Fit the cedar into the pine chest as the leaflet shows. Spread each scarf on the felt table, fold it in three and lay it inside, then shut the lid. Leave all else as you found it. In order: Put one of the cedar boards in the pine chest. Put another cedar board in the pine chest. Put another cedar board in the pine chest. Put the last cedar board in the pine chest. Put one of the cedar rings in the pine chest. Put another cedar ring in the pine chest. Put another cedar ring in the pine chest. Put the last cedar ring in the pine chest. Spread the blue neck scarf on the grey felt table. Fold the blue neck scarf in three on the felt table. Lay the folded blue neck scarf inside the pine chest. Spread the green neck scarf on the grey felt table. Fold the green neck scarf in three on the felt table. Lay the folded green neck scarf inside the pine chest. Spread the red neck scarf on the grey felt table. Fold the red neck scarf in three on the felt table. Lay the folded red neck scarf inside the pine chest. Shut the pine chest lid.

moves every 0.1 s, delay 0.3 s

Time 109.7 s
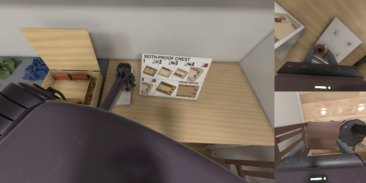C561 R633668157500600500400500504110e557624203 L482684357500600500413500451044e455624271 E527561

L499504499500507500500
L499504500500504500500
L499505500
L499505500
L499505500
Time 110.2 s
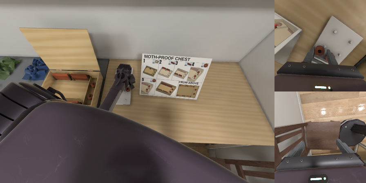C561 R633668157500600500400500504110e557624203 L482686356500600500408500462044e455624270 E527561

L499505499
L499504499
L499502499
hold
L499500500
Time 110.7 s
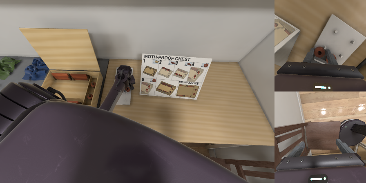C561 R633668157500600500400500504110e557624203 L482689356500600500407500463044e456624271 E527561

hold
L499500500500500499460
L499499500500500499460
L499499500500500500460
L499499500500500500460
L499500499
hold
